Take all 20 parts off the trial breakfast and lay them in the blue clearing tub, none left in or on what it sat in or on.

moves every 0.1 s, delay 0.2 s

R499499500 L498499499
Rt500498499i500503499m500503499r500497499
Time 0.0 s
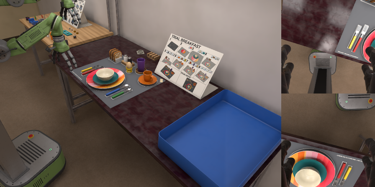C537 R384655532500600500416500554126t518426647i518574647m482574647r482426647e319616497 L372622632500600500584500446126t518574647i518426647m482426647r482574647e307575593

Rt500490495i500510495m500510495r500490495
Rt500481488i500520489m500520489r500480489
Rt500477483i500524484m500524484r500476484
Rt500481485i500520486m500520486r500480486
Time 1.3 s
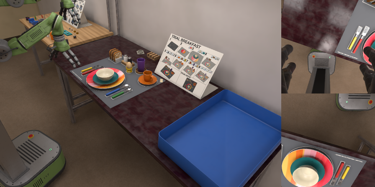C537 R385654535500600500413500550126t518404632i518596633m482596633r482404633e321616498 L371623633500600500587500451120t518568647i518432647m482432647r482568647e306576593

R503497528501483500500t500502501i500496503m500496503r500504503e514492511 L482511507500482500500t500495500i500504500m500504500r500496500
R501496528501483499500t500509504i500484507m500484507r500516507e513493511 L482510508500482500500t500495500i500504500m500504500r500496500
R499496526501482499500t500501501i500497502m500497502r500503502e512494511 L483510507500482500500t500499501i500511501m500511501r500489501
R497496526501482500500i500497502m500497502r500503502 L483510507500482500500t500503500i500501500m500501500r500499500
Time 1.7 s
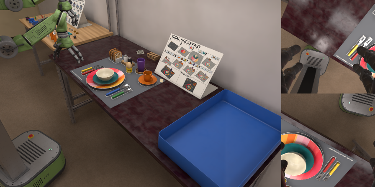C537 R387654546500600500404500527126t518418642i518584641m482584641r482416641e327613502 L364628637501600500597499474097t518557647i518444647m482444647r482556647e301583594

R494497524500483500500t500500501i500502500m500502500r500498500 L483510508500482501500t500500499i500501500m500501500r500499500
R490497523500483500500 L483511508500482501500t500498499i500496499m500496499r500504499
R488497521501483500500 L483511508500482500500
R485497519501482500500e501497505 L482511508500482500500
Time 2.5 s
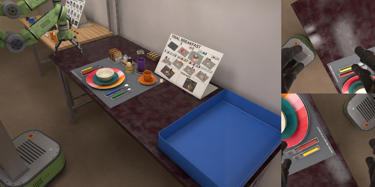C537 R380652567500600500404500473126t518421644i518579644m482579644r482421644e332610510 L351638644500600500596500529092t518554646i518446647m482446647r482554647e292594596

R476497506501483500500e493496496 L483510508500482500500
R475498503500482500500e492496493 L483510508500482500500
R474498500500482500500e492497492 L483510507500482500500
R473497497500483501500e492496490 L484510507500483500500
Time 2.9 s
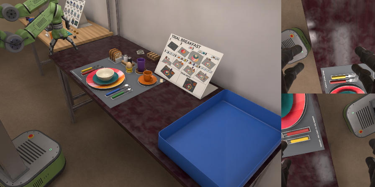C537 R371651571500600500414500449126t518421644i518579644m482579644r482421644e329610508 L344643648500600500584500555092t518554646i518446647m482446647r482554647e288598597

R473497496500483501500e493496489 L485509507500485500500
R475497495500484500500 L489506504500489500500
R477498495500485500500 L493504502500493500500
R482499495500489501500 L496501501501496500500
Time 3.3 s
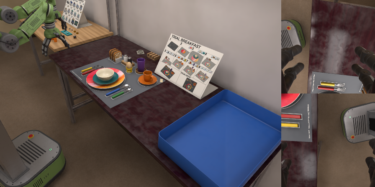C537 R359650570500600500431500427126t518421644i518579644m482579644r482421644e326608504 L337647651500600500567500575092t518554646i518446647m482446647r482554647e284602597

R488499496500493501500
R494499498500496501500
hold
hold
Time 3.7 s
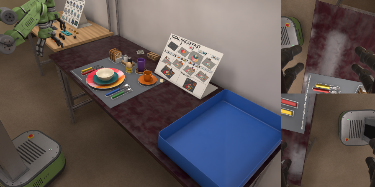C537 R351649569500600500445501416126t518421644i518579644m482579644r482421644e324608500 L335649652500600500561499579092t518554646i518446647m482446647r482554647e283603597

hold
hold
hold
hold
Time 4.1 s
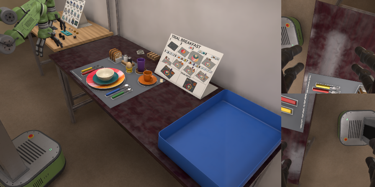C537 R351649569499600500446500416126t518421644i518579644m482579644r482421644e324608500 L335649652500600501561499579092t518554646i518446647m482446647r482554647e283603597

R498499499 L498499498
hold
R499499499
L499499499
hold
R499502499 L499501499
R499508499e500509501 L499508499e501508502
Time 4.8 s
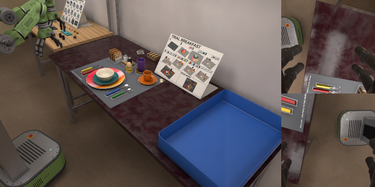C537 R351649569499600500446500416126t518421644i518579644m482579644r482421644e324608499 L335648652500600501561499579092t518554646i518446647m482446647r482554647e283604597

R499516499e501517501 L499516499e501516502
R500522499e500522501 L499522499e501520501
R500524500e500523501 L499524500500500500500e501520501
R499523499e500523501 L499523500e501521501
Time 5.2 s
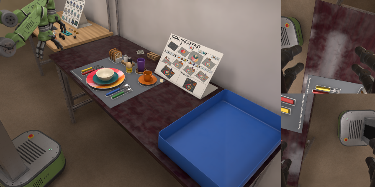C537 R350654568499600500446500416126t518421644i518579644m482579644r482421644e324612499 L335654652500600500561500579092t518554646i518446647m482446647r482554647e283607597

R499522499e500522500 L499521499e501521501
R499520499e500521501 L499519499e501520501
R499515499e501518502 L499514499e502519502
Re501510502 L499506499e502511502
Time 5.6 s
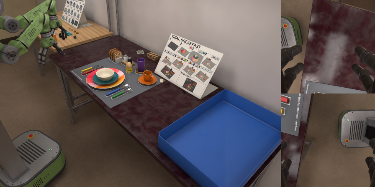C537 R351665569499600500446500416126t518421644i518579644m482579644r482421644e323622499 L335664652500600500561500579092t518554646i518446647m482446647r482554647e283617597

hold
hold
hold
hold
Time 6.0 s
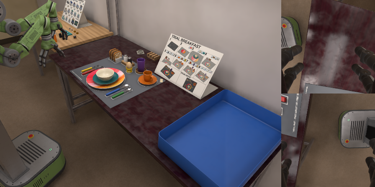C537 R351668569499600500446500416126t518421644i518579644m482579644r482421644e324627499 L335667652500600500561500579092t518554646i518446647m482446647r482554647e283622597

hold
B504497498
B512490494
B521483489
B529476484
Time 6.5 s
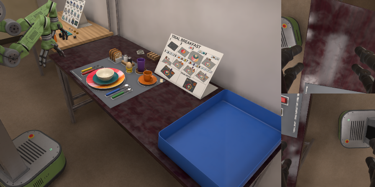C537 R352667569500600500446500416126t518421644i518579644m482579644r482421644e324627500 L336667652500600500562499579092t518554646i518446647m482446647r482554647e284622597

B537470481
B542465478
R502501500500500500500 B546462475
B548460474
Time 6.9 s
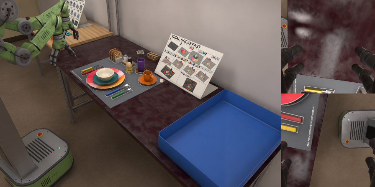C537 R372667570500600500442500419126t518421644i518579644m482579644r482421644e339627502 L361667654500600500566500575092t518554646i518446647m482446647r482554647e303622602

B550459474
B548459474
B546461475
B542465477
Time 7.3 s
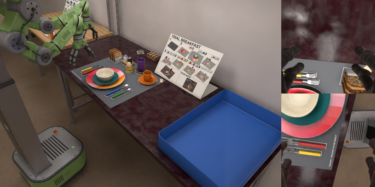C537 R404668570500600500435500424126t518421644i518579644m482579644r482421644e364627505 L399667655500600500571500570092t518554646i518446647m482446647r482554647e336622607

B537471481
B529476485
B522482488
B513490493
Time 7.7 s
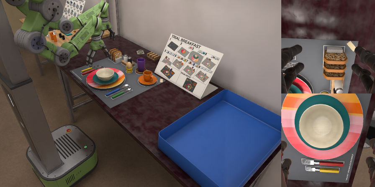C537 R430668567499600500430500428126t518421644i518579644m482579644r482421644e387627505 L432667652500600500576500565092t518554646i518446647m482446647r482554647e366622609

hold
hold
hold
hold
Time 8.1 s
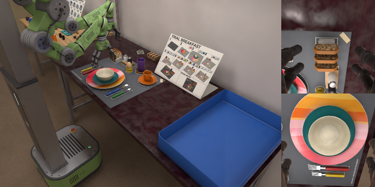C537 R436668567500600500429500429126t518421644i518579644m482579644r482421644e394627505 L439667651500600500577500564092t518554646i518446647m482446647r482554647e376622609

hold
hold
hold
hold
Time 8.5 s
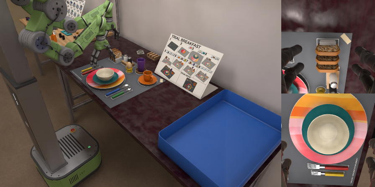C537 R436668567500600500429500429126t518421644i518579644m482579644r482421644e394627505 L438667652500600500577500564092t518554646i518446647m482446647r482554647e376622609

hold
R497499499
R499502500 L499501499
R500509499 L500509499
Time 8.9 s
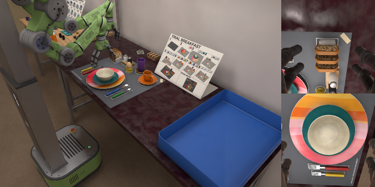C537 R436668567500600500429500429126t518421644i518579644m482579644r482421644e394627505 L439667651500600500577500564092t518554646i518446647m482446647r482554647e376622609

R499518499 L500517498
R498529499 L499527498
R498535499 L498533499
R499535499 L498532499
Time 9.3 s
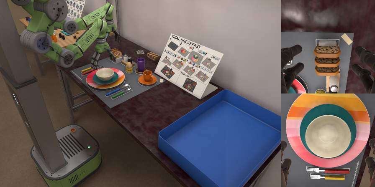C537 R436674567500600500429500429126t518421644i518579644m482579644r482421644e394629505 L439673651500600500577500564092t518554646i518446647m482446647r482554646e376623609

R499530499 L499528499
R499522499 L499521499
R499514499 L499513499
R499506499
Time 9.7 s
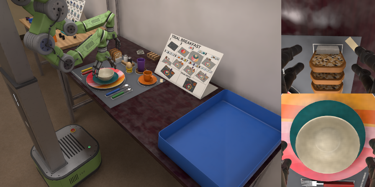C537 R436688566499600500429500429126t518421644i518579644m482579644r482421644e393636503 L439687651500600500577500564092t518554646i518446646m482446646r482554646e374626608

L499500499
hold
hold
L499499500
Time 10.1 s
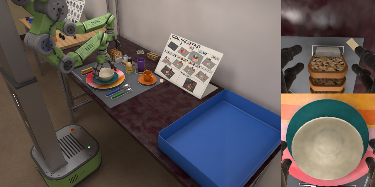C537 R436691566500600500429500429126t518421644i518579644m482579644r482421644e393637502 L439689651500600500577500564092t518554646i518446646m482446646r482554646e374627608

hold
L499499501
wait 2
Rt500503501 Lt500497500i500501500m500501500r500499500
Rt500509503i500494503m500494503r500506503 Lt500491500i500507500m500507500r500493500
Rt500513503i500489503m500489503r500511503 Lt500488500i500512500m500512500r500488500
Lt500497500i500505500m500505500r500495500
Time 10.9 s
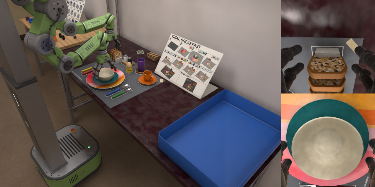C537 R436691566500600500429500429126t518421644i518579644m482579644r482421644e393637502 L439689651500600500577500564092t518554646i518446646m482446646r482554646e374627608

Rt500505500i500490501m500490501r500510501 Lt500505500
Lt500502500i500503500m500503500r500497500
Rt500501500i500495500m500495500r500505500 Lt500499500i500505500m500505500r500495500
Rt500506500i500501500m500496500r500499500 Lt500495500
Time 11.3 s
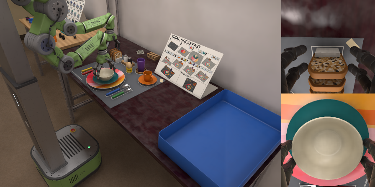C537 R436691566500600500429500429118t518434647i518568647m482568647r482432647e393637502 L439689651500600500577500564077t518547647i518454647m482454647r482546647e374627608

Rt500502500i500501500m500496500r500499500 Lt500495500m500500501r500499500
Rt500500501i500494501m500496501r500506501 Lt500495500i500501500m500499500r500501500
Rt500504501i500484502m500488502r500514502 Lt500499500i500504500m500505500r500496500
Rt500511503i500480503m500481503r500520503 Lt500495500i500511499m500512499r500488499
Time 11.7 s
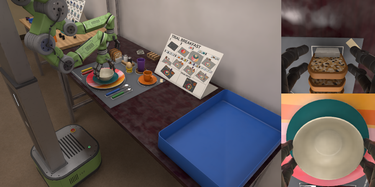C537 R436691566500600500429500429115t518436646i518567646m482564646r482434646e393637502 L439689651500600500577500564071t518545647i518458647m482455647r482545647e374627608

Rt500513503i500481503m500481503r500520503 Lt500491499i500517498m500519498r500481498
R499493500t500512502 L500492499t500499500i500496500m500502500r500498500
R499483500m500483502 L500482499i500491501m500503500r500498500
R499470499 L499469499
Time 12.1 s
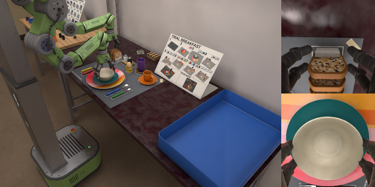C537 R436691566500600500429500429111t519435647i518563647m482561647r482436647e393637502 L439689651500600500577500564056t518539646i518467646m482456647r482543646e374627608

R499458499 L498459499m500504500r500496500
R504453501 L498452494500499500500m500505500r500495500
R513454504 L497451487499498501500
R527466508499500500500 L495465473499495501500m500506500r500494500
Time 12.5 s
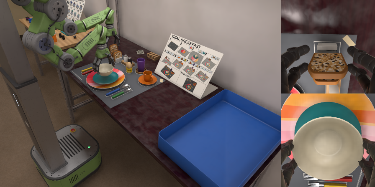C537 R436679566500600501429501429111t519436647i518563647m482561647r482437647e393633503 L439677651501600501577499564066t518541647i518459647m482456647r482544646e374625608

R540483512 L493482458499493501500
R547493515 L491494450499491501500m500507499r500493500
R549497515 L491498448499491501500
R547499514 L491500449499491501500r500492500
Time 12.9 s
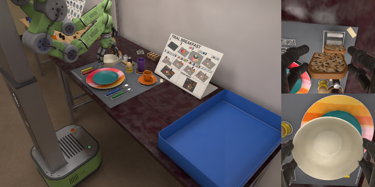C537 R447665570500600500429500429111t519436647i518563647m482561647r482437647e401625513 L437662640501600501572499569067t518541647i518459647m482456647r482544647e373625603

R543499513 L491500451499491501500m500507500
R534498511 L492500461499493501500m500508500r500491500
R523498508 L494500473499496501500
R512499504 L496500485499498501500m500509500r500491500
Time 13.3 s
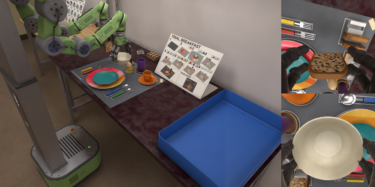C537 R468664576499600499429499429111t519436647i518563647m482561647r482437647e415623525 L433661618501600501562499579067t518541647i518459647m482456646r482544647e366627591

Lm500510500r500490500
L498500498r500490499
Lm500511499
R499499500 Lr500489499
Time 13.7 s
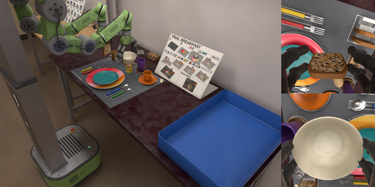C537 R475664579500600500429499429111t519436647i518563647m482561647r482437647e420623529 L432661611500600500559500581067t518541647i518459647m482456647r482544647e363627588

hold
Lm500512499
Lr500488499 B501497499
B501492498
Lm500513499 B502486496
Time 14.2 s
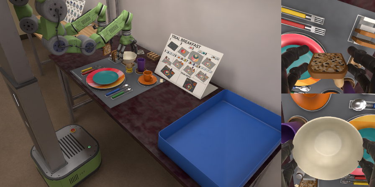C537 R475664579500600500429500429111t519436647i518563647m482561647r482437647e420623529 L432661610500600500559500581067t518541647i518459647m482456647r482543647e363626588

Lr500487499 B503481494
Lm500514499 B504476493
Lr500487498 B504471492
Lm500514498r500486498 B505467491
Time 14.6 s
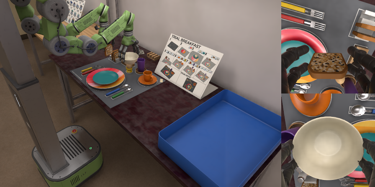C537 R479664574500600500428500430111t519436647i518563647m482561647r482437647e424623524 L437661607500600500560500580067t518541647i518459647m482456647r482543647e369626584

Lm500515498 B506463490
B506459489
Lr500485498 B507455487
Lm500515498 B507451486
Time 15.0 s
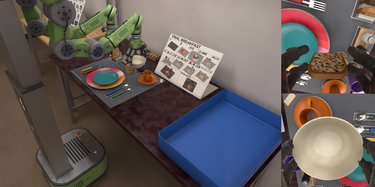C537 R493664562500600500426500432111t519436647i518563647m482561647r482437647e436623514 L451661595500600500562500579067t518541647i518459647m482457646r482543646e382626575

Lm500516498 B508448485
Lr500484498 B508445485
B508443484
B508440483
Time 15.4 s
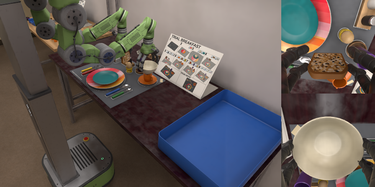C537 R511664543500600500424500435111t519436647i518563647m482561647r482437647e452623497 L471661578500600500565500576067t518541647i518459647m482457646r482543646e401626560

Lm500517498r500483498 B509438483
B510437483
B509437482
Lm500518498r500482498 B509436481
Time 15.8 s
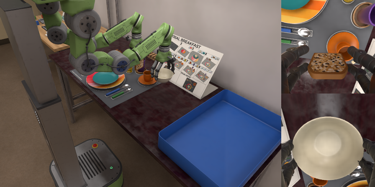C537 R533664518500600500420500439111t519436647i518563647m482561647r482437647e472623475 L494661555500600500569500573067t518541647i518459647m482457646r482543646e424626541

B509435482
B510435482
Lr500481498 B509436482
L499499500m500519498 B509437482
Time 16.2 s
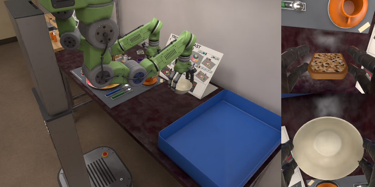C537 R555664490500600500417500444111t519436647i518563647m482561647r482437647e492623450 L519661529500600500573500569067t518541647i518459647m482457646r482543646e447626519

B509439483
Lr500480498 B509441484
Lm500520498 B508442484
B508445484
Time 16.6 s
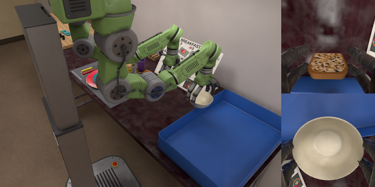C537 R575664461500600500414500449111t519436647i518563647m482561647r482437647e510623425 L541661502500600500576500565067t518541647i518459647m482457646r482543646e469626497

Lr500480498 B508448485
Lm500521498r500479498 B507451486
R498499501 B507455488
B506459489
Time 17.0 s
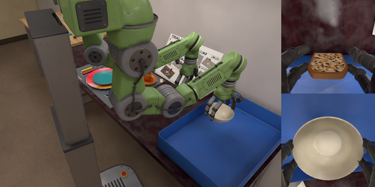C537 R592664435500600500412500453111t519436647i518563647m482561647r482437647e524623403 L560661477500600500579500561067t518541647i518459647m482457647r482543646e488626476

Lr500478498 B505463490
Lm500522497 B505468491
B505472492
Lr500478497 B504477493
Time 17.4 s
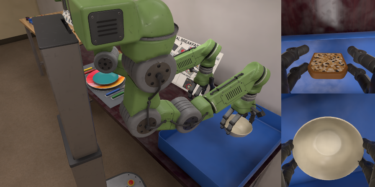C537 R603664415500600500410500456111t519436647i518563647m482561647r482437647e535623385 L573661458500600500582500558067t518541647i518459647m482457647r482543647e500626459

B503482495
Lm500523497 B502487496
Lr500477496 B501492497
Lm500523496
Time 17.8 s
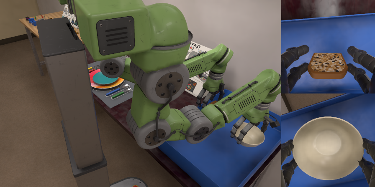C537 R609664403500600500409500458111t519436647i518563647m482561647r482437647e540623375 L580661447500600500583500556067t518541647i518459647m482457647r482543647e508626450

Lm500524496
Lr500477496
hold
hold
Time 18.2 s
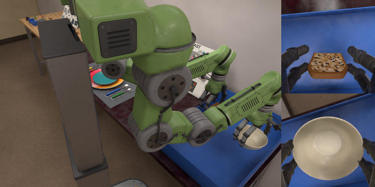C537 R610664401500600500409500458111t519436647i518563647m482561647r482437647e541623373 L581661445500600500583500556067t518541647i518459647m482457647r482543647e509626448

Rt499511502i501482502m501483502r501520502 Lm500525496r500476496
Lr500476495
hold
Lm500526495
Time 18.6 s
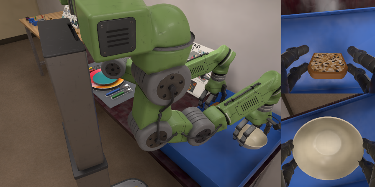C537 R610664401500600500409500458111t519436647i518563647m482561647r482437647e541623373 L581661445500600500583500556067t518541647i518459647m482457647r482543647e509626448

hold
Lr500475495
hold
R499500500 L499500500m500526495
